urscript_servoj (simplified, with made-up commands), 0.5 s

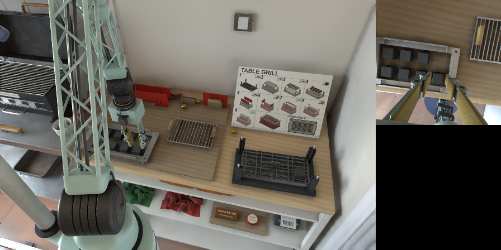R joints -25 36 141 -5 3 21, 468 203 76, 0 0 -100, 16 -99 0, 49. Torso joints 153. Base. Camera -176 -402 1054, 61 32 -72, 41 -91 -5
servoj([-0.4374, 0.6233, 2.4689, -0.0810, 0.0519, 0.3595])
rq_move(184)
set_torso([0.153])
set_base([0.000, 0.000, 0.0000])

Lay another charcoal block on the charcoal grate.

servoj([-0.4425, 0.6400, 2.4875, -0.0600, 0.0125, 0.3437])
set_base([0.000, 0.000, 0.0003])
